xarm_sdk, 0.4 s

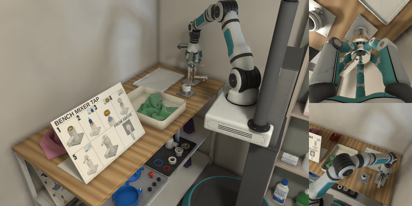R 495 -441 152, 0 0 -100, -40 -92 0, 36, tips 0 -26 145, 25 -8 146, 16 22 146, -15 21 145, -24 -8 146. Base. Camera -122 1144 871, 43 -73 -53, -87 -50 -1
arm.set_servo_cartesian([494.5, -441.3, 151.5, 179.9, 0.0, -23.8])
arm.set_gripper_position(195)
arm.move_thumb(0.0, -25.7, 145.5)
arm.move_index(25.4, -8.3, 146.1)
arm.move_middle(15.6, 21.7, 146.0)
arm.move_ring(-15.3, 21.0, 145.4)
arm.move_little(-24.2, -7.8, 145.9)
base.move(0.0, 0.0, 0.0)

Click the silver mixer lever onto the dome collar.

arm.set_servo_cartesian([494.1, -440.1, 140.4, 179.9, 0.1, -23.7])
arm.set_gripper_position(117)
arm.move_thumb(0.0, 4.5, 126.2)
arm.move_index(-16.6, 6.7, 112.2)
arm.move_middle(-8.5, -16.0, 111.2)
arm.move_ring(9.5, -12.7, 113.7)
arm.move_little(17.1, 5.3, 113.0)
